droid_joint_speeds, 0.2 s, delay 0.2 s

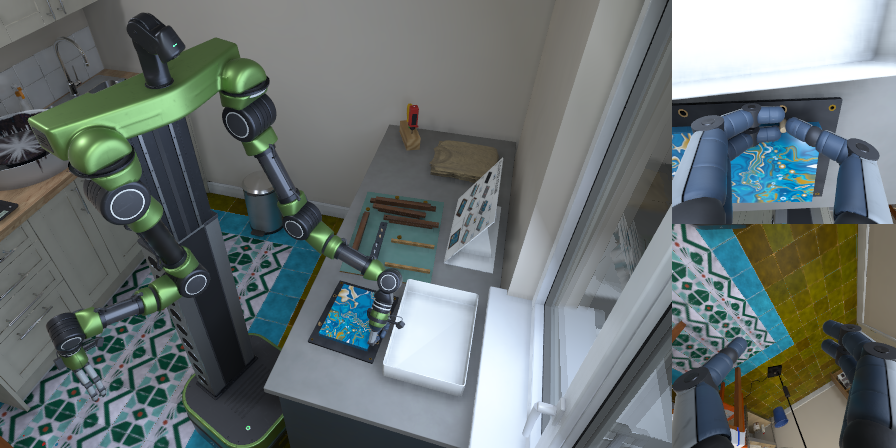R joints 100 -20 125 -20 -95 -100, 43 -495 196, 32 -13 -94, 95 0 32, 84, tips 0 -51 146, 12 50 147, -12 50 147. L joints 8 17 58 40 -79 80, 555 217 47, 0 1 -100, 13 -99 -1, 2, tips 0 10 130, 12 -8 130, -12 -10 131. Torso joints 799. Base. Camera 1065 -599 1443, -47 57 -67, 79 61 -3

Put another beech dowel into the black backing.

[0.00, 0.00, 0.00, 0.00, 0.00, 0.00, 0.33, 0.000, 0.000, 0.000, 0.000, 0.000, 0.000, 0.000, 0.000, 0.000, -0.01, 0.10, -0.34, 0.03, 0.20, -0.16, 0.99, 0.000, 0.000, 0.000, 0.000, 0.000, 0.000, 0.000, 0.000, 0.000, 0.000, 0.000, 0.000, 0.00]
